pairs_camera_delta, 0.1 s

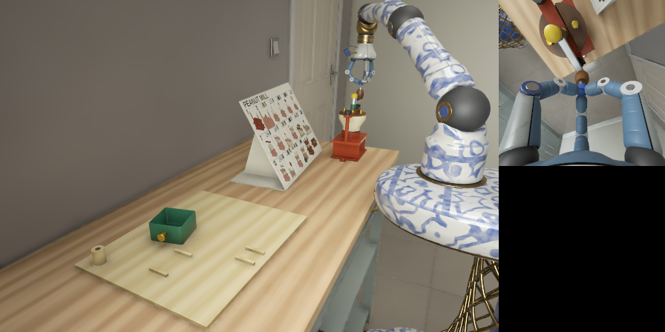R 433 -320 1426, -2 95 30, -2 -30 95, 11, tips 0 -14 132, 12 7 131, -12 6 132. Base. Camera 475, -2 -94 -35

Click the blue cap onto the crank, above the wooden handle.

position x=+0 y=+3 z=+0 rotation rx=+0.0 ry=+0.9 rz=-0.3 grip=-11 thumb thumb_x=+0 thumb_y=+8 thumb_z=-5 index index_x=-9 index_y=-7 index_z=-7 middle middle_x=+9 middle_y=-7 middle_z=-7 | base forward=+0 left=+0 turn_left=+0.0
